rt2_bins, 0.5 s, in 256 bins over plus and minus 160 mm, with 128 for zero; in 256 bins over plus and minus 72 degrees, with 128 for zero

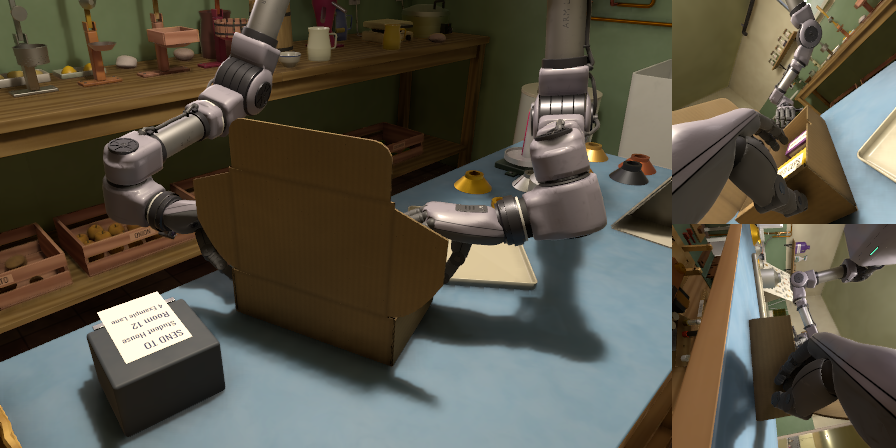R 464 -150 44, 45 70 -56, -57 71 42, 9, tips 15 35 124, 21 59 126, 5 58 125, -12 61 122, -31 61 110. L 413 103 79, 24 -50 -83, -1 86 -52, 69, tips 15 -4 125, 24 -88 125, 5 -88 126, -15 -89 122, -36 -87 110. Base. Camera 1033 233 471, -82 -32 -46, -37 93 0

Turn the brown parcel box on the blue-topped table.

0 138 128 128 128 128 132 229 128 128 128 128 128 128 128 128 128 128 127 128 128 128 128 121 124 128 128 128 131 114 128 126 127 128 128 128 128 128 128 128 128 128 128 128 128 128 128 128
